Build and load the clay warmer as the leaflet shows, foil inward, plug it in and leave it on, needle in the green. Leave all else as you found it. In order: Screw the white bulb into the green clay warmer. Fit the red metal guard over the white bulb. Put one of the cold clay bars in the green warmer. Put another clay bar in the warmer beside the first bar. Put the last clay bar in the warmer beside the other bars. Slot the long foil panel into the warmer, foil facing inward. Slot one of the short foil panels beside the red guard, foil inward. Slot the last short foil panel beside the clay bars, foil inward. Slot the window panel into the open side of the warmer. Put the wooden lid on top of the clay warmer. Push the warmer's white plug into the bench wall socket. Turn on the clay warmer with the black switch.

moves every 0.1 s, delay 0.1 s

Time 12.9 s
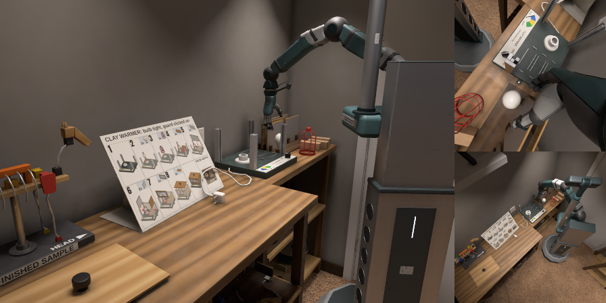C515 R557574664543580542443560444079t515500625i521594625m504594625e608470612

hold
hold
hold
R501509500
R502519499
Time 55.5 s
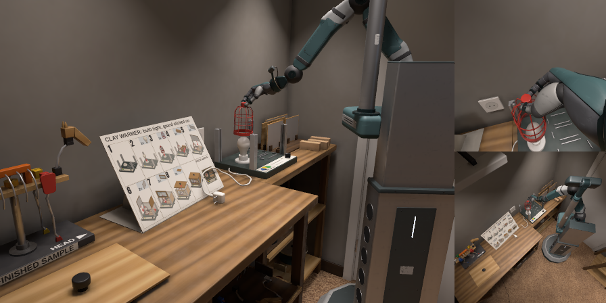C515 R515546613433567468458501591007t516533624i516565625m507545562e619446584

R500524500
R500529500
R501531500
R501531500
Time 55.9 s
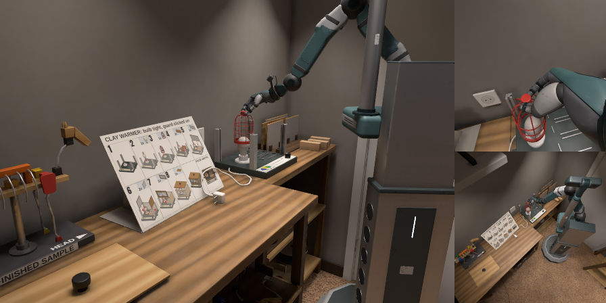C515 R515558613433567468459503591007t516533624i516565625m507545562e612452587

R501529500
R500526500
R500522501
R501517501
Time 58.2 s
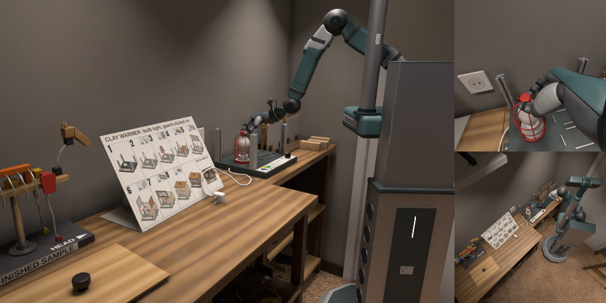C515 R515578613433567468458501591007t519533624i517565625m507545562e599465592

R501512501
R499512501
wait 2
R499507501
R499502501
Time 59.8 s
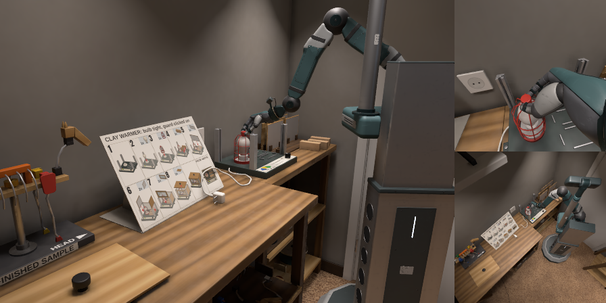C515 R515577613434568468458502591007t515532624i515565625m507545562e601463591

R500494500t500498500i500502500
R500494499t501497500i500505500
R500489499t501489499i500511499m500500502
R502482501t502480499i500516500m500499506
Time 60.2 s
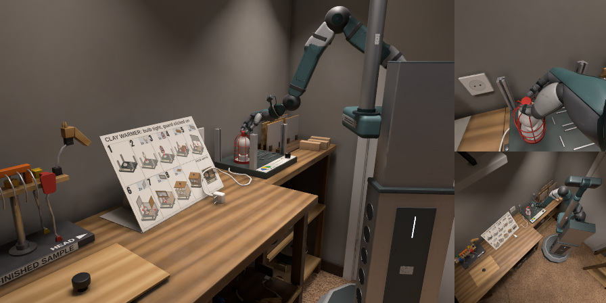C515 R515573613433568468458502591015t515527624i515570625m507545563e602461591

R509473507500501499500t501485500i500510500m500500507
R518468514501503498500t500492500m500500506
R528470523501505497500m500500506
R535477530501506496500
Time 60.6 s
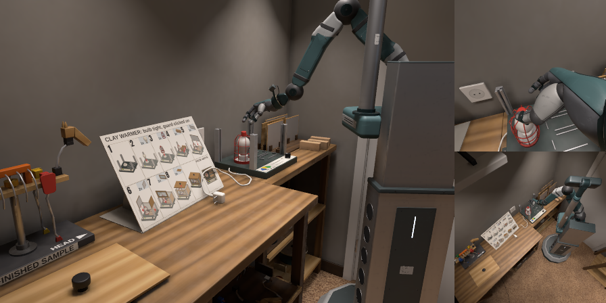C515 R522561619434569472462502593034t515513624i515580625m507544571e613452590

R539485534501507496500m500500503
R541491536501508495500
R542496537501508495500
R542499537501509495500
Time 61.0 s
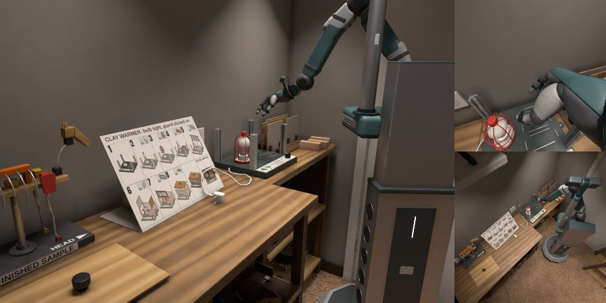C515 R539557634436574480473502596034t515513624i515580625m507544574e624446592

R543500538501509495500
R543499538501509495500
R543499538500510495500
R543500538500510496500
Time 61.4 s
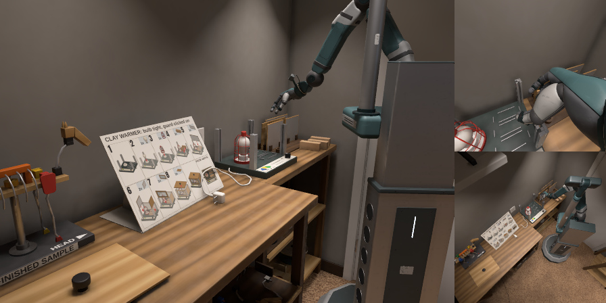C515 R557557649439578489486503599034t515513624i515580625m507544574e632443595

R542500539500510496500
R543500539500510495500
R544499539499510495500
R544499538499510495500
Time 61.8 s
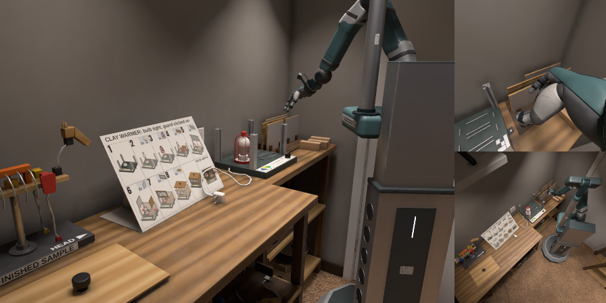C515 R574557665443582497501505600034t515513624i515580625m507544574e638442598

R543499539499510495500
R543500539499509495500
R543501538499509496500
R542503536499509496500
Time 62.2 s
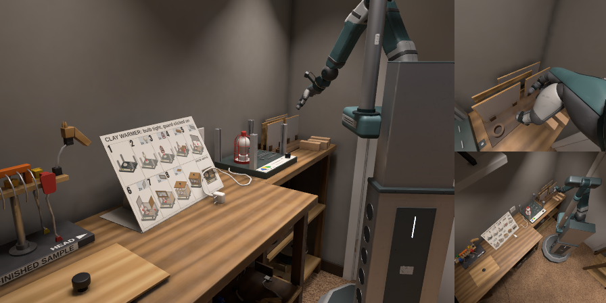C515 R591557680448585502514506599034t515513624i515580625m507544574e643442603

R539507533499508496500
R536512531499507497500
R532516528499506497500
R528519525499505497500
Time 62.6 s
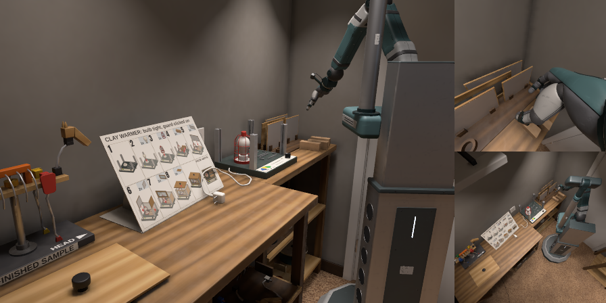C515 R606561693452587506525507597034t515513624i515580625m507544574e646446610

R526521521499504498500
R523521519499504498500
R522522519499504498500
R522522518499504498500
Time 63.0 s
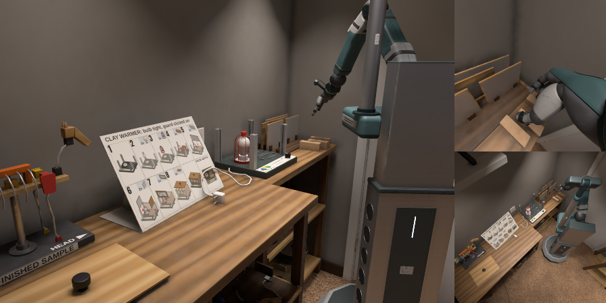C515 R615571701455589506530509595034t515513624i515580625m507544574e647452620

R521522518499504499500
R521522518499503499500
R521523517499503498500
R522523517499503498500
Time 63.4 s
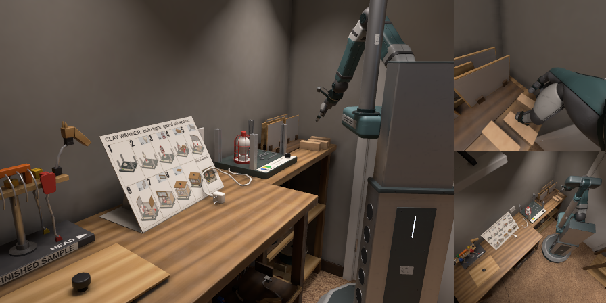C515 R624580709457590507535510593034t515513624i515580625m507544574e649459628

R522522518499503499500
R520521517499503499500
R516517514500502499500
R512511509500501499500
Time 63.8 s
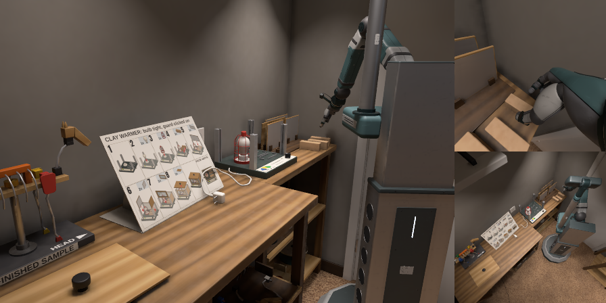C515 R631589716459591507539510592034t515513624i515580625m507544574e652466635

R507505504
hold
hold
hold
hold
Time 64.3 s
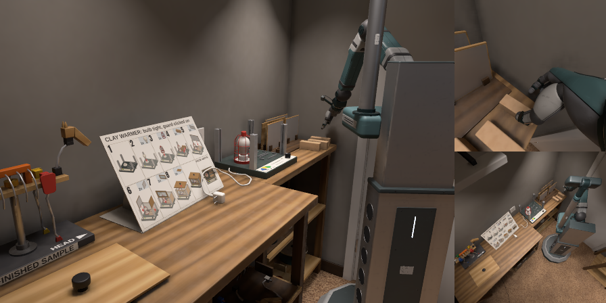C515 R633590717460591507539510591034t515513624i515580625m507544574e653468636

R499508501t500503500i500497500
R498518502499499500500t500509500i500492500m500500499
R497527502499498499500t500504500i500497500m499500500
R496530502t500499500i500501500m500500501
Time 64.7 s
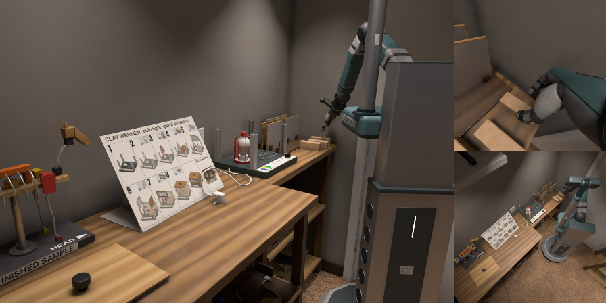C515 R632597717460592506538511592026t515518624i515575625m506544573e652473640

R496527501500499499500t500497500
R497522501500499500500
R498516501i500501500
R499510500
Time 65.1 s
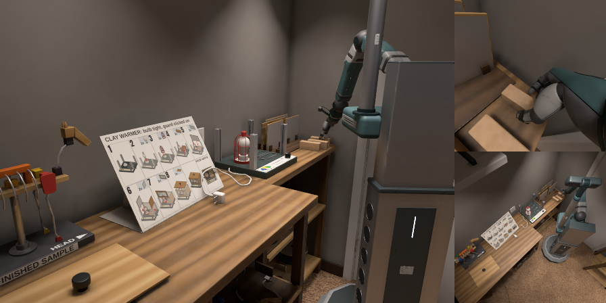C515 R631607718461592505537511592030t515516624i515578625m507544574e651480644

R500505499
R500501500
hold
hold
Rt500505500i500495500
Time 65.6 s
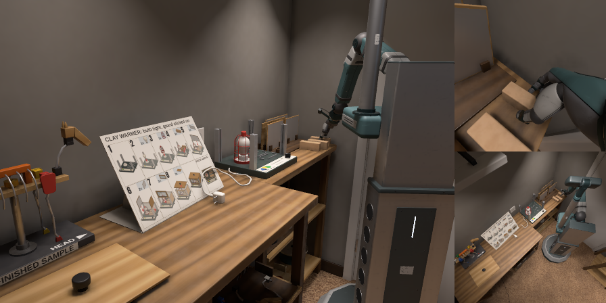C515 R631608718461592505537511592030t515516624i515578625m507544574e650481644

hold
Ri500495500
Rt500504500i500495500
Ri500495500
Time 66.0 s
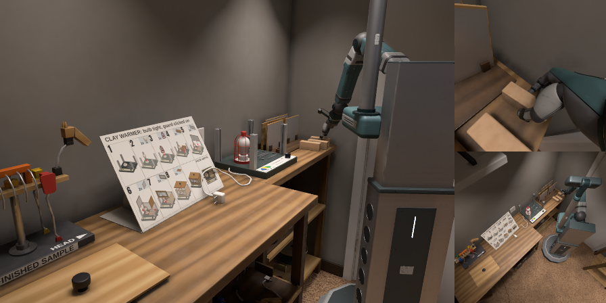C515 R631608718461592505537511592023t515520624i515572625m507544574e650481644

Rt500503500i500495500
Rt500503500i500501500
Rt500499500i500499500
Rt500505499i500493498m500500499
Rt501511498i502486497m500500497
R500499500t501515497i502483496
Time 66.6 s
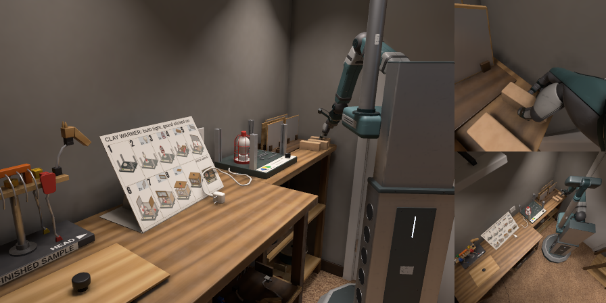C515 R631608718461592505537511592019t515523624i515569625m507544574e650481644

R500491500t501515497i502485496m500500497
R500481499t501516496i502485496m500500497
R498470497500499499500m500500497
R496465491500497499500m500500497
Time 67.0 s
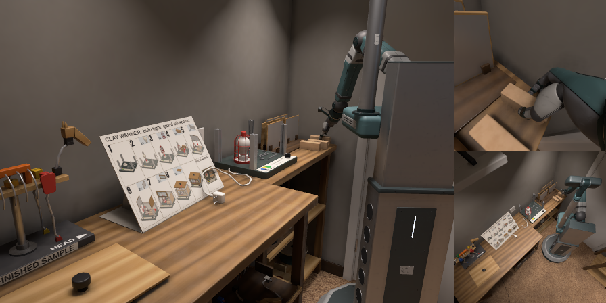C515 R631603717461592505537511592017t515523624i516568625m507544570e651476641

R488468479500494497500m500500497
R480477466499490496500
R475485457499487495500m500500497
R473490453500485495500
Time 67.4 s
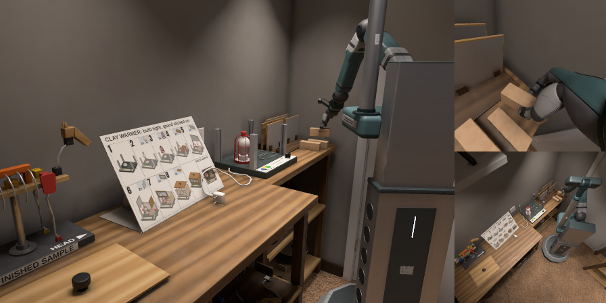C515 R625591707464593501527509596017t515524624i516568625m507544567e648464633

R472492451500484495500t502515497m500500497
R471492451500484495500
R471492451500483495500
R471493451500482494500
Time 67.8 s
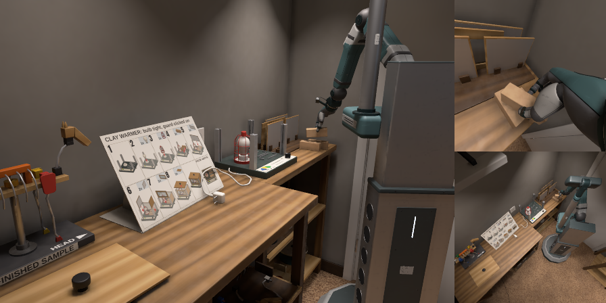C515 R614588687472596495506507600017t515524624i516568625m507544563e642456623

R471493450500482494500
R470492451500481495500
R470492451500481495500
R469493450501480495500
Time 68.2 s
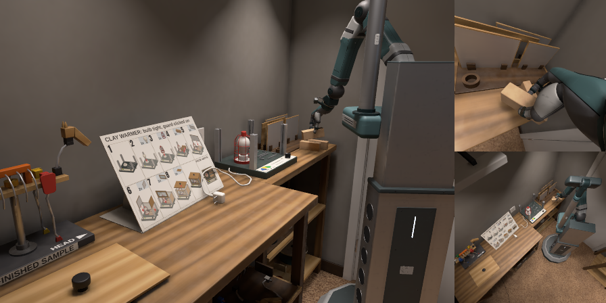C515 R604585666483598489479507598017t515524624i516568625m507544563e637450614

R468495450501479495500
R466496451501477495500
R465497451501476495500
R464498452502476495500
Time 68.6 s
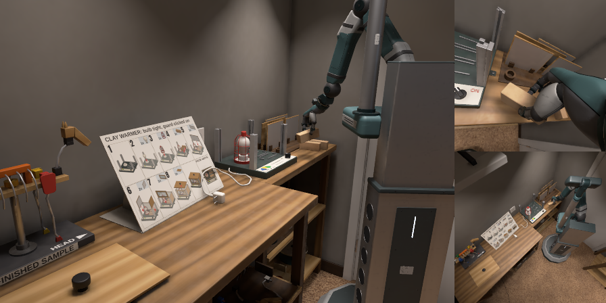C515 R592583647494599488451508587017t515524624i516568625m507544563e631447604

R463499451502476496500
R462499452502475496500
R460499454503475496500
R457499460503477496500
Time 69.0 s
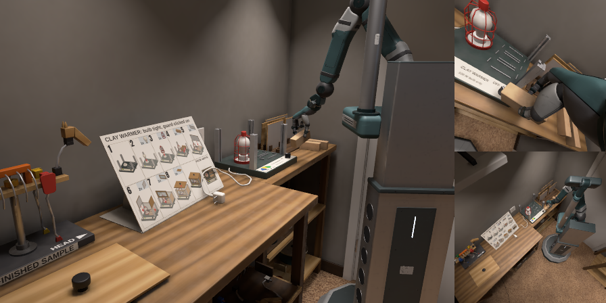C515 R578583628505599492424510564017t515524624i516568625m507544563e624447595

R451500476502482497500
R446500495501488499500
R446500511
R451501520500499500500
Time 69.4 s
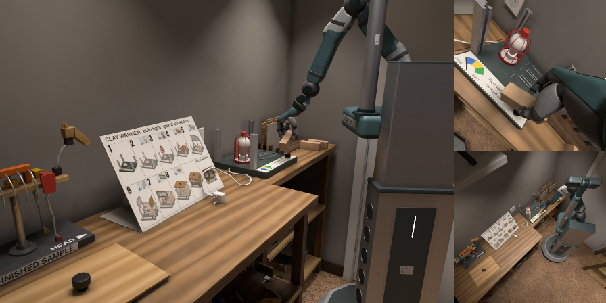C515 R558583622511599497412511546017t515524624i516568625m507544563e615451594

R462507520t503516496m500501499
R473514516
R484514510
R493511505
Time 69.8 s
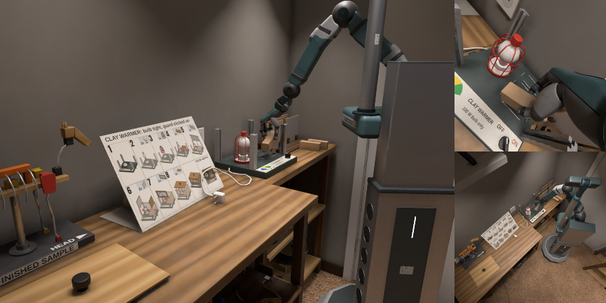C515 R543588629511599496412512545018t516524624i516568625m507545562e608459598

R498505502
hold
hold
hold
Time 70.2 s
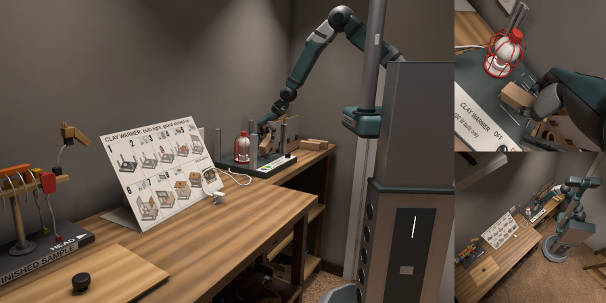C515 R542590630511599496412511546018t517524624i516568625m507545562e607461599

R501499500
hold
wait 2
R501505499500501501500t500515496
R503510499
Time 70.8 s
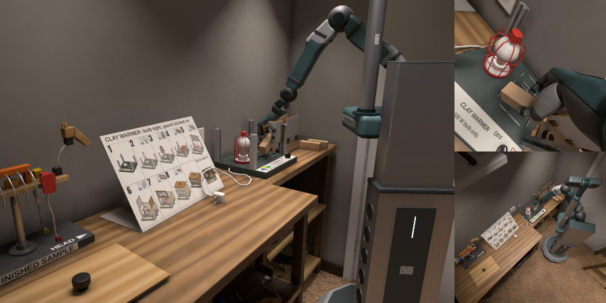C515 R542590630510599496412510546018t517524624i516568625m507545562e606461599

R504515501500501501500
R503516503
R503515504501500500500
R504513505
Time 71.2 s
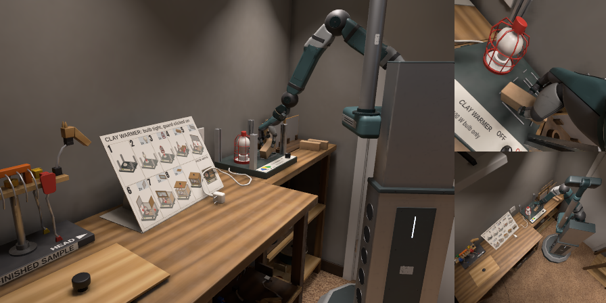C515 R544597631509600497412510547018t516524624i516568625m507545562e604465601

R503510504
R502507503
hold
R501501501
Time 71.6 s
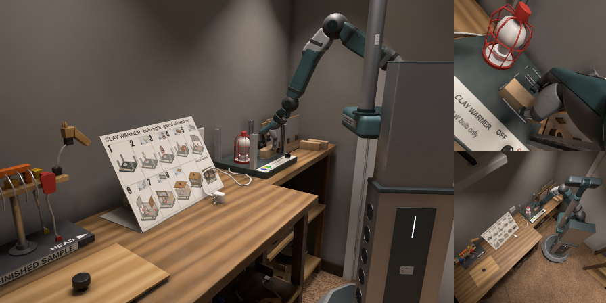C515 R544600632509600497412510547018t515524624i516568625m507545562e603467602

hold
hold
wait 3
R501499501
hold
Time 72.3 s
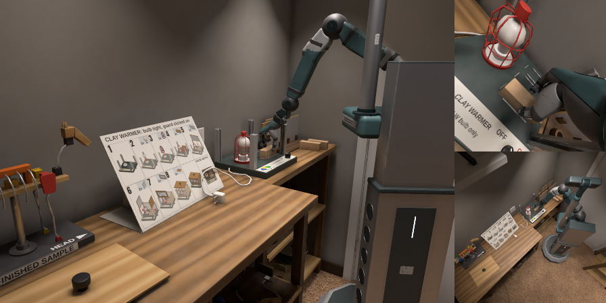C515 R544600632509600497412509547018t515524624i516568625m507545562e603467602

hold
hold
Rt501508498i500492498
R501499500t499500500i500499500
R501498500t500498500i500502500
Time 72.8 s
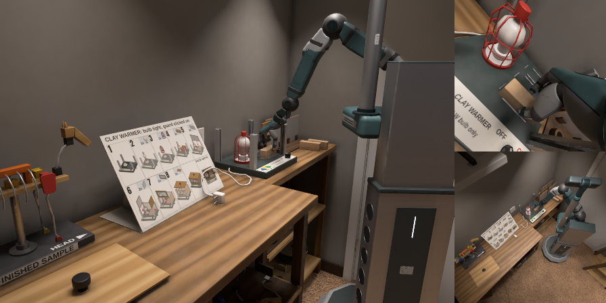C515 R544600632509600497412510547018t515523624i515568625m507545562e603467602

Rt500496500i501504500
R500497501t500493500i500508500m500499503
R500496501i500508500m500499506
R500490500t500497500i499505500m500500507
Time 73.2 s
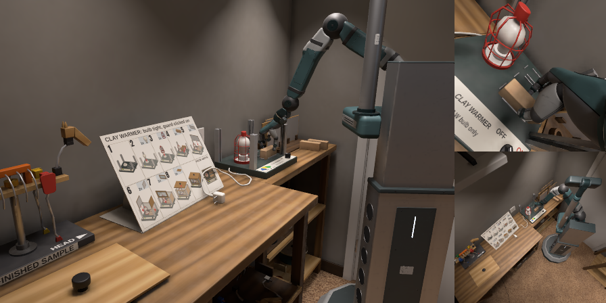C515 R544599632509600497412510547026t515518624i516574626m507544564e603466602

R501481500m500500506
R503467502500501501500m499500506
R507457505499503501500
R510450508499505501500
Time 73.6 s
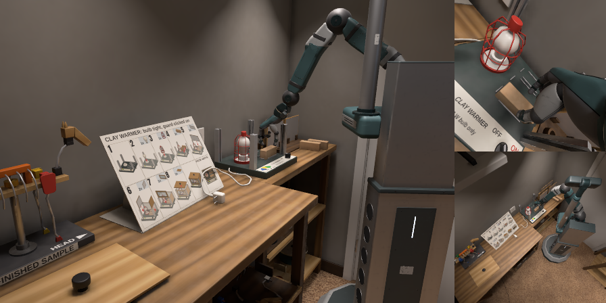C515 R545589633509600497413509548030t515516624i515577625m506544572e610458599

R513448510498507501500m500500501
R516448514498509502500
R521451517498511502500
R528460523497515503500
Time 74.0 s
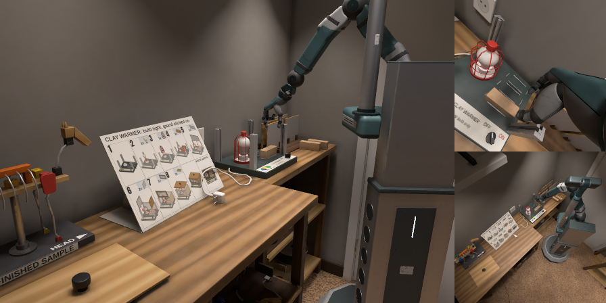C515 R551568637505600494418508557030t515516624i515577625m506544574e625446594

R536471530497519505500
R541484535496522506500
R544494537496524506500
R546499539496524506500
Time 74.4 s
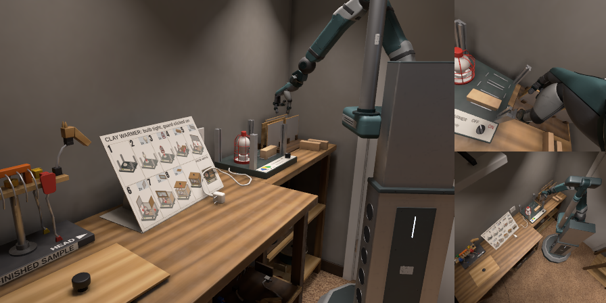C515 R565557649495599489437506578030t515516624i515577625m506544574e636441593

R547501539497524507500
R548501539497525507500
R548501539497525507500
R548501539498524507500
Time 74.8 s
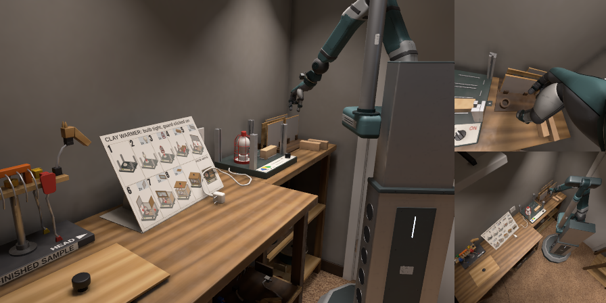C515 R583557664480597488468505595030t515516624i515577625m506544574e642440596

R547503537499524508500
R544508534499522507500
R541513532499520507500
R536519529500517506500
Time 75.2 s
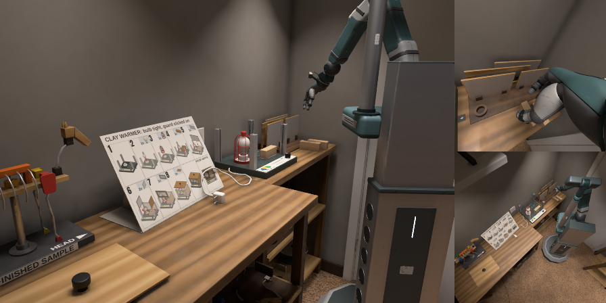C515 R601558678467594494500506600030t515516624i515577625m506544574e646442602

R531524524500515505500
R526527520500512504500
R522528517500510503500
R520529515500509503500
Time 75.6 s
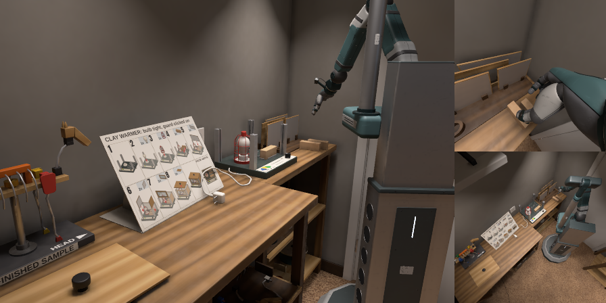C515 R612568688459591501520508598030t515516624i515577625m506544574e647447613

R520529514500509503500
R519528514501509503500
R519528514501508503500
R518528514500508503500
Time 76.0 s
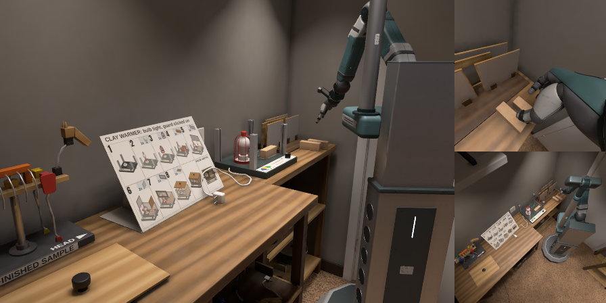C515 R619580694455589506531509595030t515516624i515577625m506544574e647455624

R518527513500508503500
R515521510501506503500
R511514506501504502500
R506506503500502501500
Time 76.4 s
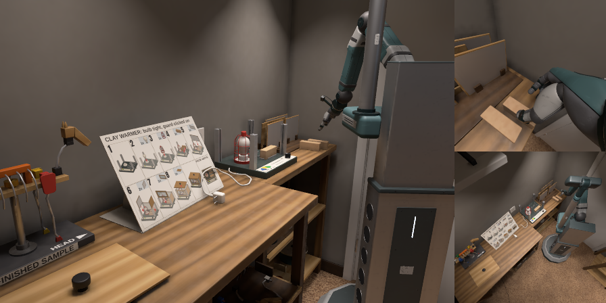C515 R625590699453587511540510591030t515516624i515577625m506544574e649462631

hold
R501500500
hold
hold
R501507500
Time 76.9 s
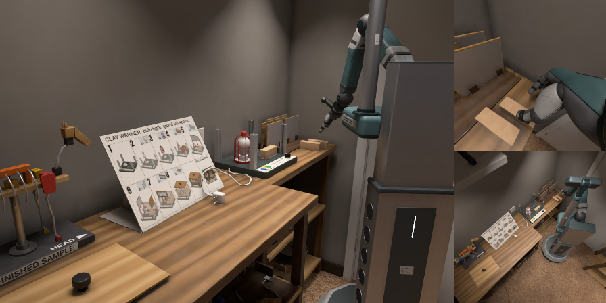C515 R626591699452587512541510591030t515516624i515577625m506544574e649463632

R501516501500500500500
R501523501
R500526501
R499523500
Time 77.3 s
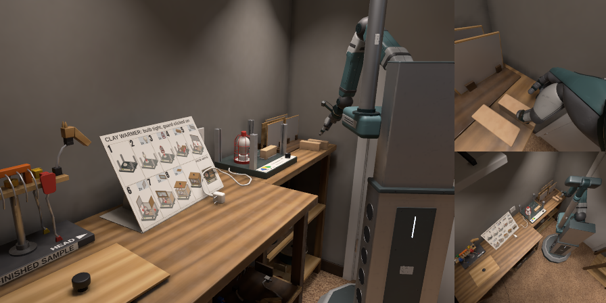C515 R626598700453587512541511590030t515516624i515577625m506544574e648469637

R496519501500499500500
R495514501
R494512501500499500500
R495508501500499500500
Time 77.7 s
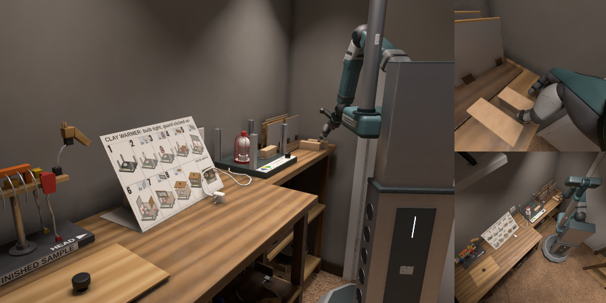C515 R624606700452587511540511591030t515516624i515577625m506544574e646475640

R497505501
R499503500
hold
R500500500
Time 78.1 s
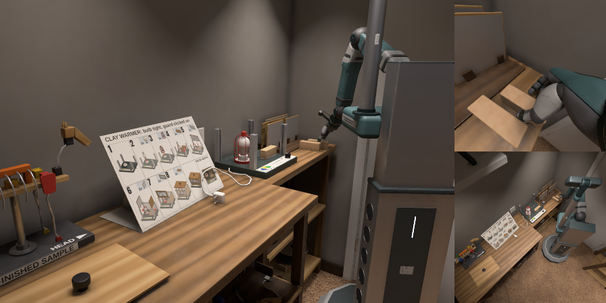C515 R623608700452587511540511591029t515516624i515577625m506544574e646477641

hold
Rt500505500i500495500
hold
Ri500495500
Rt500499500i500494500
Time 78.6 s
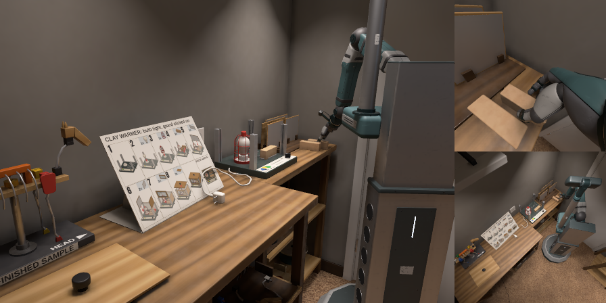C515 R623608700452587510540511591024t515519624i515574626m506544574e646477641

hold
Rt500498500i500494500
Ri500494500
Ri500494500
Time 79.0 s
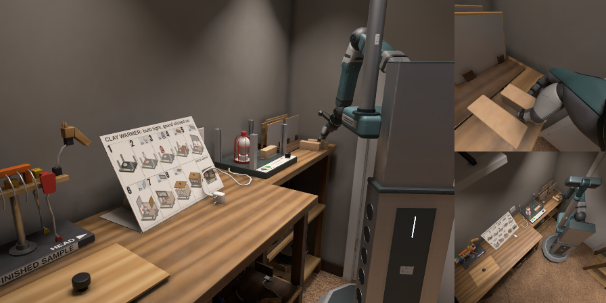C515 R623608700452587511540511591023t515518624i515568626m506544574e646477641

Rt500503500i500497499
Rt500509499i501493498m500500499
Rt501515498i502488496m500500497
Rt501516497i502486495
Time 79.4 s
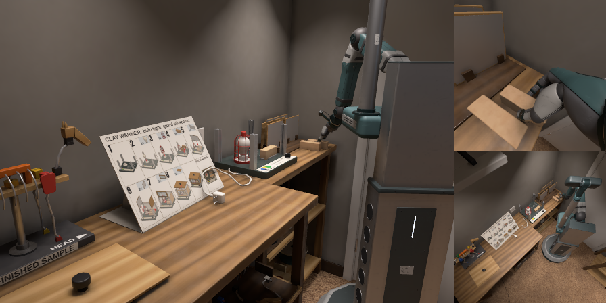C515 R623608700452587511540511591020t515519624i515565625m506544573e646477641

R500498500t501517497i502484495m500500497
R500491500m500500497
R500481499m500500497
R498470497501498499500m500500497
